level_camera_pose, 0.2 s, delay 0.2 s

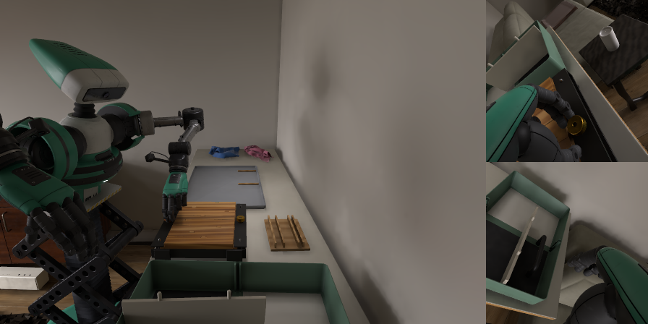R -296 269 419, 0 100 0, 98 1 -19, 96, tips 15 -12 123, 21 106 124, 4 106 125, -13 107 122, -28 104 102. L -230 456 870, 1 100 -1, 1 1 100, 32, tips 13 -26 124, 24 -75 126, 7 -70 126, -10 -40 66, -21 -38 59. Base. Camera 566, 0 30 95, 100 0 0
R426567355500600500598501481096t500500500i500500500m500500500r500500500l500500500 L442614467501600499501501600032t500500500i500500500m500500500r500500500l500500500 B500500500

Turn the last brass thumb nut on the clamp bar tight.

L433615468501600500501500600027t501501500i500509500m499502500
